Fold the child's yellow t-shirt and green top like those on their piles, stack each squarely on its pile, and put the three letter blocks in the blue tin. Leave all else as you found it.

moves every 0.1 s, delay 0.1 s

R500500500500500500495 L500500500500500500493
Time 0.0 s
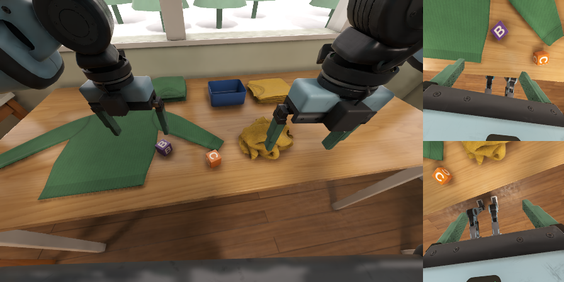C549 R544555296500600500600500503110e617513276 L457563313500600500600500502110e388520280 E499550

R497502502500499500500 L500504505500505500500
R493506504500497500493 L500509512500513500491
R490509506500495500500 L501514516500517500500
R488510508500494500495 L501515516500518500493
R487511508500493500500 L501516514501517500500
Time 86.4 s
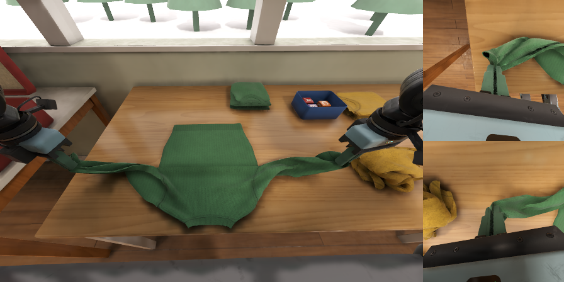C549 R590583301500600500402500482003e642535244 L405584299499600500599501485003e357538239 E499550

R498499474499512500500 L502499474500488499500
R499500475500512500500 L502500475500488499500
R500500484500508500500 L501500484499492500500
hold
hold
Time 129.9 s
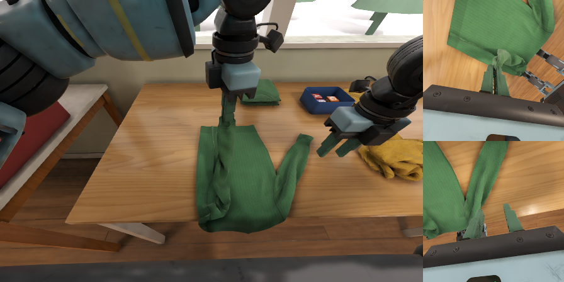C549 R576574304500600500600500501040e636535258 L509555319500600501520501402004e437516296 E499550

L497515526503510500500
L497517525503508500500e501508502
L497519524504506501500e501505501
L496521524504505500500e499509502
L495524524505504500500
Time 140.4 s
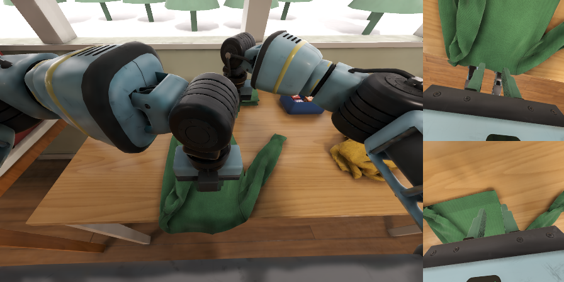C549 R517585355501600500600499502031e572536301 L503580284499600500600501502033e427524297 E499550

R500504501 L534504497
R500504501500500501500 L532505497
R500505501 L529505497
R501505501 L526505497
R500506501 L522506498
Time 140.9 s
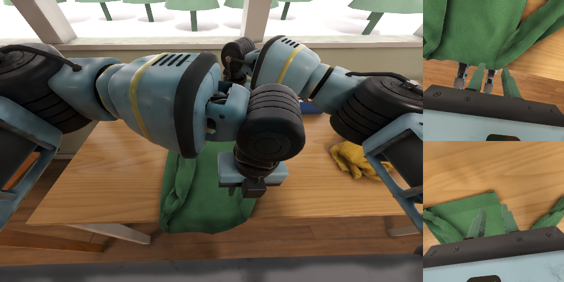C549 R517588356500600500600500502031e572538301 L520583282500600500600500502033e444526298 E499550

R500506500 L520508498
R500508500 L518513499
R501509501 L516517499
R500512501 L513519500
R499513501 L509520500
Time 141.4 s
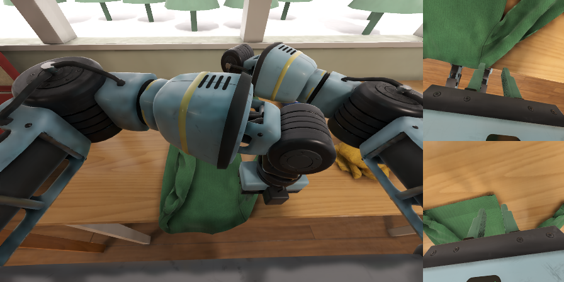C549 R517593356500600500600500502031e572540301 L529591282500600500600500502033e454530297 E499550

R500514500 L504520500e504508500
R500515500 L502519500e503508500
R500517501 L501518500e502507500
R500516501 L500517500e502507500
R500510500 L500511500500500500503e501505500
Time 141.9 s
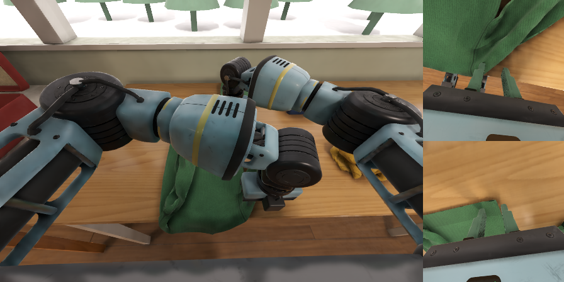C549 R517600356500600500600500502031e572543301 L531600282500600500600500502033e456534297 E499550

L500504500500500500503e501504500
L500500500
hold
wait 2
R500501500
R500502500 L500502500
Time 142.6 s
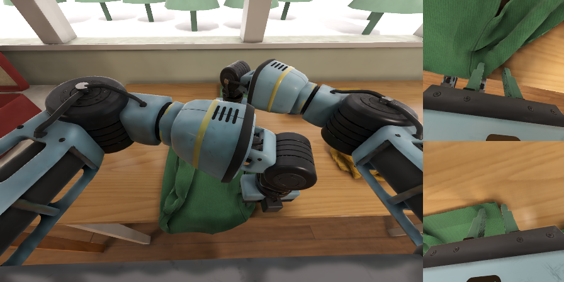C549 R517602356500600500600500502031e572545301 L531602282500600500600500502036e456536297 E499550

R500503500 L500503500
R500503500 L500503500
R500504500 L500503500
R500504500 L500503500
R500503500500500499492 L499502500500500500490
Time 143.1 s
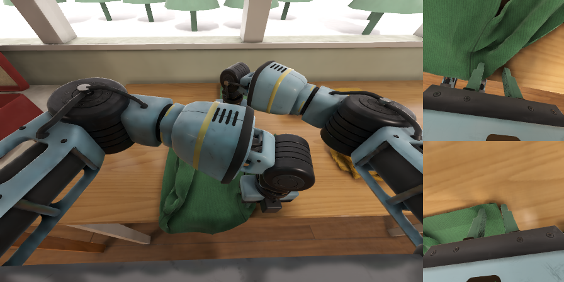C549 R517603356499600500600501502031e572545301 L531603282500600500600500502036e456537297 E499550

R498503500 L498501500
R498503500499500500490 L496501500500500500485
R497504500499500500490 L496501500
R497504500500500499494 L496501501500500500491
R497503500 L495502501
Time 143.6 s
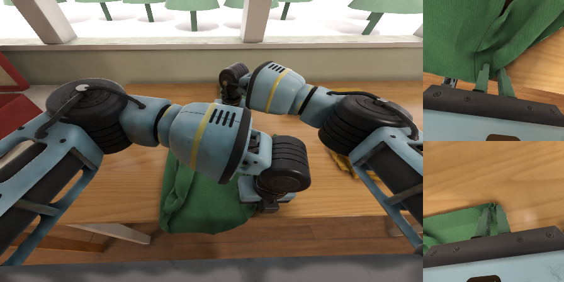C549 R515603357500600500600500502007e570545301 L529603282500600500600500502011e454537298 E499550

R497504500 L495502501500500500495
R497504500500500500495 L496502500
R497504500 L497502500
hold
R499504500499500500500
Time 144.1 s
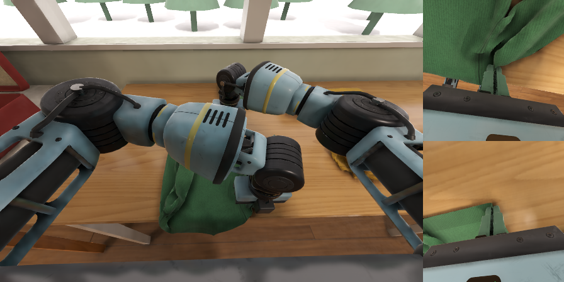C549 R514603357500600501600500502003e569545301 L527604282500600500600500502003e452537298 E499550

hold
hold
hold
R498499500500500499500 L496493500499499499500
R497495500501500498500 L492484500499499498500
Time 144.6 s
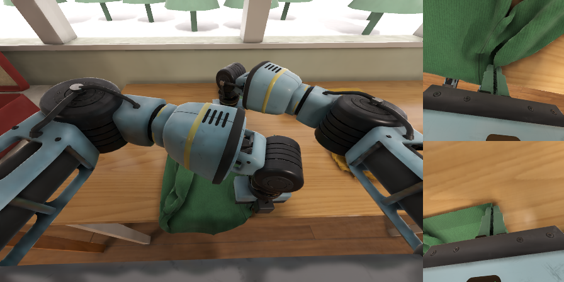C549 R514603356500600500600500502003e568545301 L527602281500600500600500502003e451536298 E499550

R496493500502500497500 L490480500500500496500
R496491499502500497500 L490481499500500496500
R496491500502500497500 L489483499500500496500
R495492501503500496500 L487485500500500496500
R494493500504500495500 L485486500500500495500
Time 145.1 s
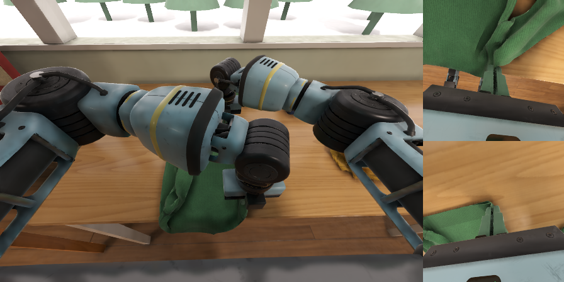C549 R512599356506600504600494502003e565542301 L521593281508600500600492502003e441532299 E499550

R492493499504500495500 L484486500500500493500
R490493500504500494500 L481487499500500493500e468496498
R489493500504500494500 L479489499500500493500e463497497
R489495500505500493500 L479492499500500492500
R489497500505500493500 L479495500500500492500
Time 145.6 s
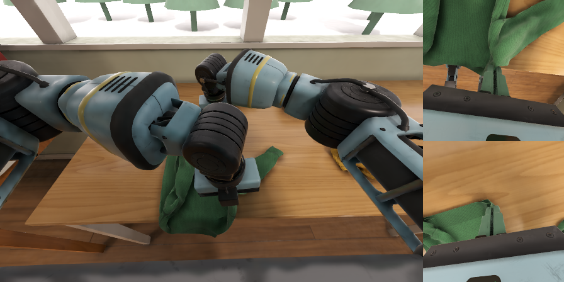C549 R507595356518598513598482501002e558538301 L510585281522598500598478502003e423531297 E499550

R488498500505500494500 L478498500500500492500
R489501500504500493500 L478503499500500492500
R490503500504500493500 L478508500500500492500
R490504500504500493500 L478511500500500492500
R490506500505500494500 L480512499500500493500
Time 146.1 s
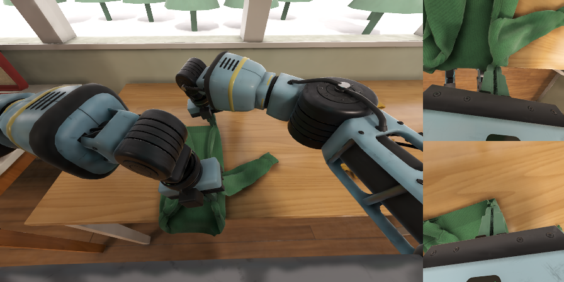C549 R501595356530593520595470499002e547538300 L498588281537593500593463502003e401538291 E499550

R490506499505499495500 L481512499500500494500
R492506499505499495500 L483514500500500494500e470512481
R492506500505500496500 L485515500500500494500
R492507500504500497500 L487516499500500494500
R494508500504499497500 L488516499500499495500
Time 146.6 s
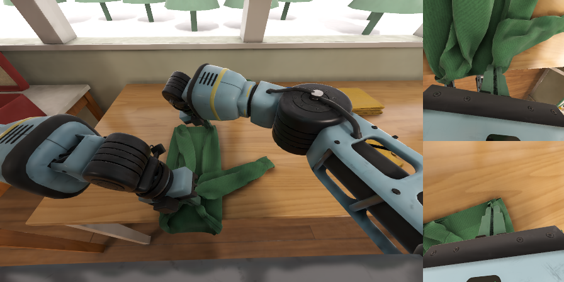C549 R496599356536589528593463496002e541540299 L490595281546589500589454502003e388545283 E499550

L493509500
R499501500501500499500 L498503500500500499500
hold
hold
hold
R498500500 L499499501
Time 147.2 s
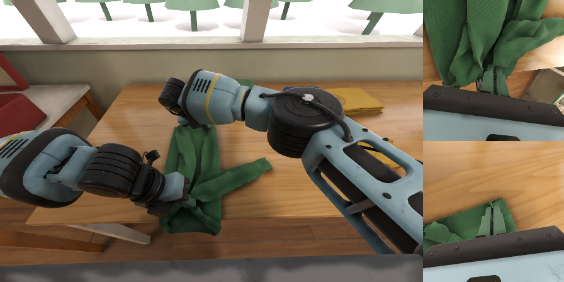C549 R495600356539587531592461496002e538541298 L487598280550587501587450503003e383549278 E499550

R497499500501500500500 L498499501501500500500
R496499500501500501500 L497499500
R497499500501500501500 L497498499
R498499500 L498499500
hold
